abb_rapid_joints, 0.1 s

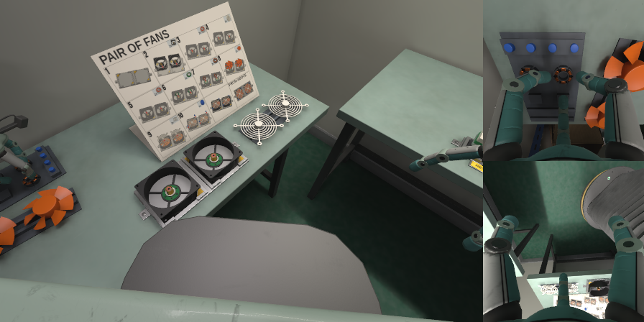R joints 110 80 -91 137 -118 125 91, 297 -355 195, 0 0 -100, -24 97 0, 142, tips 0 -82 147, 71 41 147, -71 41 147. L joints 70 88 -79 90 -120 97 -127, 361 602 52, 0 0 -100, -17 -99 0, 46, tips 0 31 147, 27 -15 146, -27 -15 146. Torso joints 319. Base. Camera 96 7 543, 57 5 -82, 8 -100 0
T_ROB_R: MoveAbsJ [110.2,80.2,-90.9,137.1,-117.5,124.7,90.9], vmax, fine, tool0;
T_ROB_R: g_MoveTo 142.1;
T_ROB_R: Set_thumb [0.0,-81.8,146.7];
T_ROB_R: Set_index [70.7,40.8,146.7];
T_ROB_R: Set_middle [-70.7,40.8,146.7];
T_ROB_L: MoveAbsJ [70.2,87.9,-79.3,89.6,-119.8,96.7,-127.3], vmax, fine, tool0;
T_ROB_L: g_MoveTo 45.7;
T_ROB_L: Set_thumb [0.0,30.9,146.6];
T_ROB_L: Set_index [26.7,-15.4,146.3];
T_ROB_L: Set_middle [-26.6,-15.4,146.3];
Set_torso [319.1];
Set_base [0.0,0.0,0.0];

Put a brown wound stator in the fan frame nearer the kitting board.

T_ROB_L: MoveAbsJ [69.1,87.6,-79.9,89.3,-118.9,94.4,-126.4], vmax, fine, tool0;
T_ROB_L: g_MoveTo 46.1;
T_ROB_L: Set_thumb [0.0,31.3,146.6];
T_ROB_L: Set_index [27.1,-15.4,146.4];
T_ROB_L: Set_middle [-26.6,-15.9,146.4];
Set_base [0.1,0.0,0.0];
